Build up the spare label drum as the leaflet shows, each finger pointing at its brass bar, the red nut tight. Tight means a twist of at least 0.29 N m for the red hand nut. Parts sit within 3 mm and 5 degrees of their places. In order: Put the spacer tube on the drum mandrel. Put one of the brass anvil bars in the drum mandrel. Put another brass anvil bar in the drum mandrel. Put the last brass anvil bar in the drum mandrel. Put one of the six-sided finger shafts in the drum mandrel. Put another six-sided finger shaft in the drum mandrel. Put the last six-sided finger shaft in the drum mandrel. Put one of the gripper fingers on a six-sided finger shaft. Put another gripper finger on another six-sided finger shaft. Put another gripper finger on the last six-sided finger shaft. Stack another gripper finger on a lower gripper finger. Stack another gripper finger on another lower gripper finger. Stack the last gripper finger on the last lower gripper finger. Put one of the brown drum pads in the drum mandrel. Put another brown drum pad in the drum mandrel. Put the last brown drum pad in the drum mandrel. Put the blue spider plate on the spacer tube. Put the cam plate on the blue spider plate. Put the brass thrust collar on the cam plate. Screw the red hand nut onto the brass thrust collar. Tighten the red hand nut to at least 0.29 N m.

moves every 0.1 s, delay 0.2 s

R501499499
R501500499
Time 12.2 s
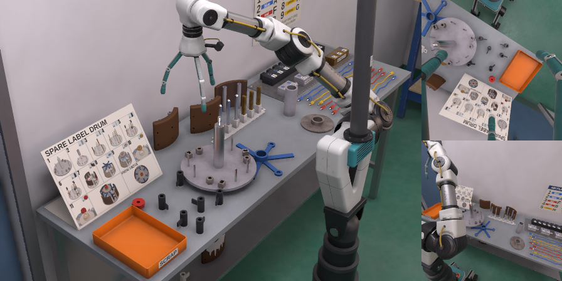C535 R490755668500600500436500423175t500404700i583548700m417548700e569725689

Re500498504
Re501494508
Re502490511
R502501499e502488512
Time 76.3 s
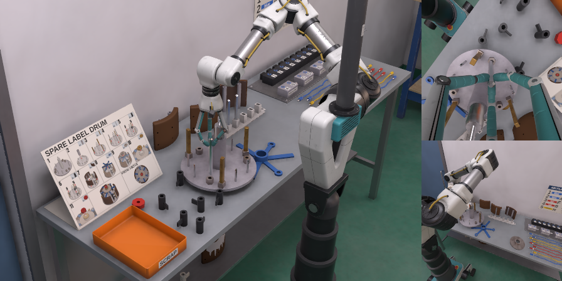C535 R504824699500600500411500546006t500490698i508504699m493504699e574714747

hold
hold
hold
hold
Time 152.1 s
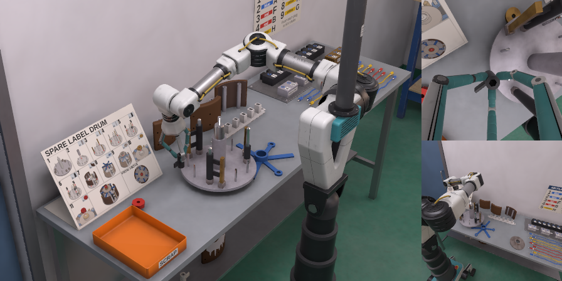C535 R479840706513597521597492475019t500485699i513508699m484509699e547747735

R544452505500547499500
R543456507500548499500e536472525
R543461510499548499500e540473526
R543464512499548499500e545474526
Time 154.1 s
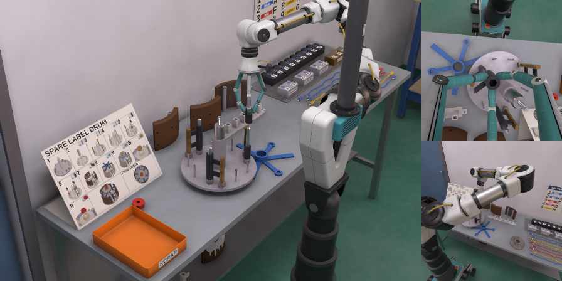C535 R540810731502596474408491462019t500486698i513508699m485509699e627723768

hold
hold
hold
R500500499502497501500
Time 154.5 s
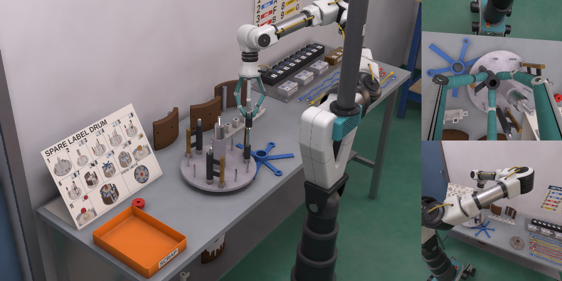C535 R540813731502597474408492463019t500486698i513508699m485509699e626724769

R500502499503495502500
R500504499504493502500
R500505499504494502500
R500506499503496501500
R501508499
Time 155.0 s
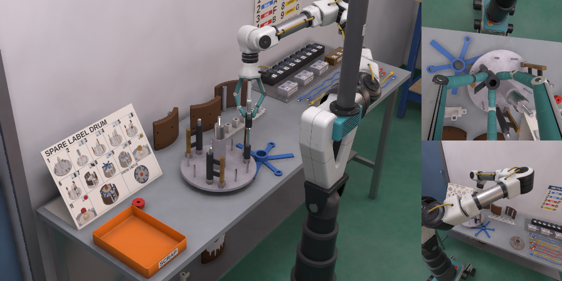C535 R540815731501597477410491457019t500486698i513508699m485509699e626725769

R501514498e500505502
R500520498e499507503
R500529498e496511504
R500535499e495515505
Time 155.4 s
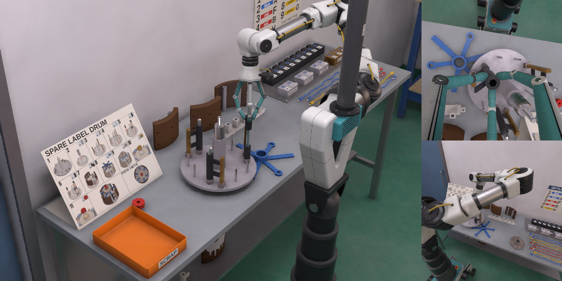C535 R541819731501598479411492455019t500486698i513508699m485509699e625726769

R500537499e495517506
R500534499e495516505
R500526498e496513504
R500517498e499509503
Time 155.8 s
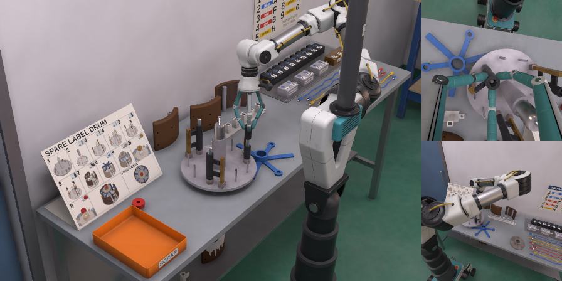C535 R540829731502598479411492455019t500486698i513508699m485509699e623729770

R500508498
hold
hold
Rt500514496i479488491m521488492
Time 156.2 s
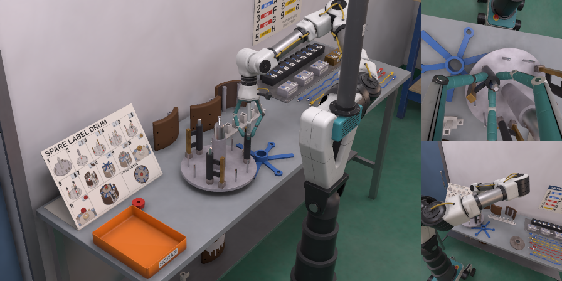C535 R540837731501598479411492455018t500486698i513508699m485509699e621732771

Rt500505499i493496498m507496498
R501499499t500499500i501500500m499500500
R501498499t500499500i501501500m499501500
R500494498t500498500i501501500m499501500
R500488498t500498500i501501500m499501500
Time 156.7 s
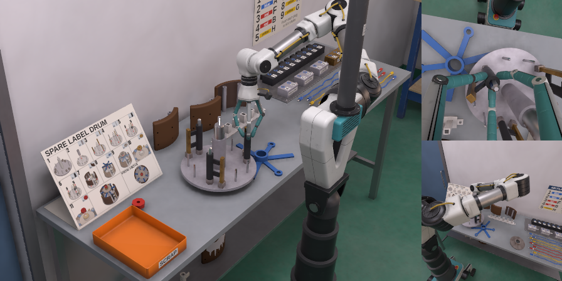C535 R540836731501598479411491455023t500484699i515509700m483510699e621732771

R500480498t500494500i506503500m495502500
R500473498t500494500
R500467498t500495500m497501500e510488496
R500464498i502501500e510486495
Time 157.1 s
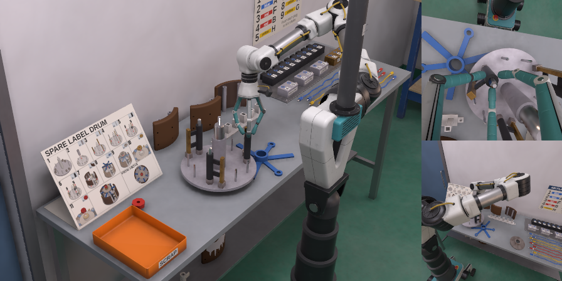C535 R540831731501598479411491455033t500478699i520511700m479512699e623731771

R500469498e508488496
R500476498e507491497
R500486499e504497499
R500493499
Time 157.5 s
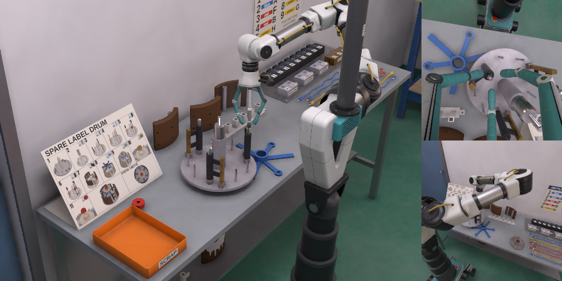C535 R540821731501598479411491455036t500476699i521512700m478513699e625727769

hold
hold
hold
B504493500
B510482500
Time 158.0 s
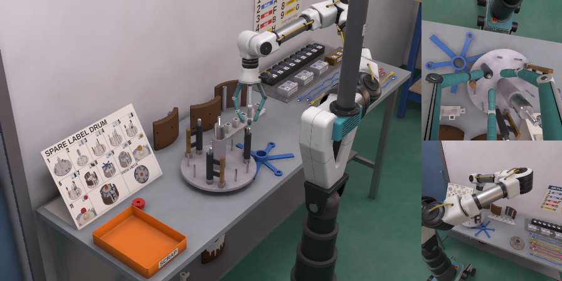C535 R540819731501598479411491455037t500476699i522512700m478513699e625725769

B517468500
B523457500
B527449500
B529447500
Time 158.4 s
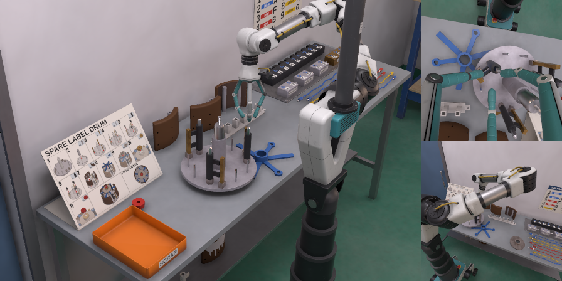C535 R541819740502598480411492455037t500476699i522512700m478513699e627726777

B528449500
B525455500
B520464500
B514476500
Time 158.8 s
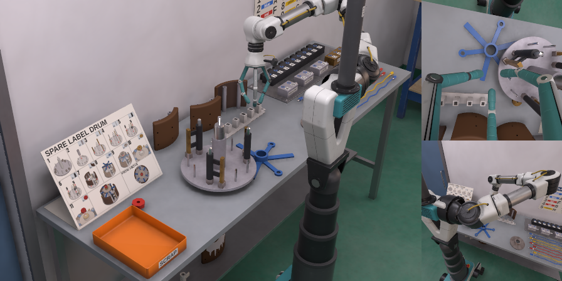C535 R549819770501598479411491455037t500476699i522512700m478513699e634726807

B507489500
hold
hold
hold
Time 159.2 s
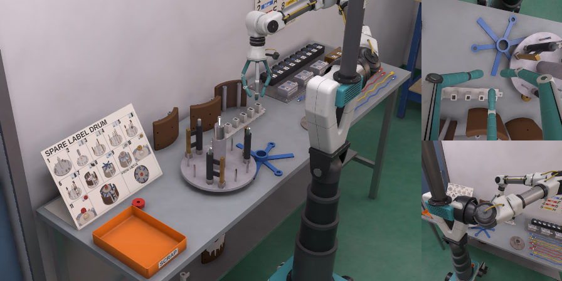C535 R550819777501598479411491455037t500476699i522512700m478513699e633725814

hold
hold
hold
hold
